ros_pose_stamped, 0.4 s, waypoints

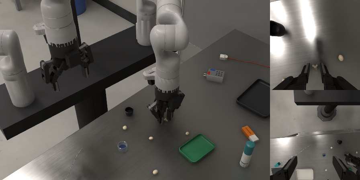R 466 -280 236, 0 0 -100, 0 100 0, 85. L 594 -30 25, 0 0 -100, 12 99 0, 28. Camera 1144 -566 855, -59 44 -68, 62 79 -2
right_pose: {position: {x: 0.4661, y: -0.2798, z: 0.2361}, orientation: {x: 0.000, y: 1.000, z: 0.000, w: 0.001}}
right_gripper: {position: 0.0853}
left_pose: {position: {x: 0.5940, y: -0.0300, z: 0.0247}, orientation: {x: 0.059, y: 0.998, z: 0.000, w: 0.001}}
left_gripper: {position: 0.0278}

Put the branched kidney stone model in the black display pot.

right_pose: {position: {x: 0.4662, y: -0.2798, z: 0.2360}, orientation: {x: 0.000, y: 1.000, z: 0.000, w: 0.001}}
left_pose: {position: {x: 0.5939, y: -0.0301, z: 0.0229}, orientation: {x: 0.059, y: 0.998, z: 0.000, w: 0.001}}
left_gripper: {position: 0.0190}
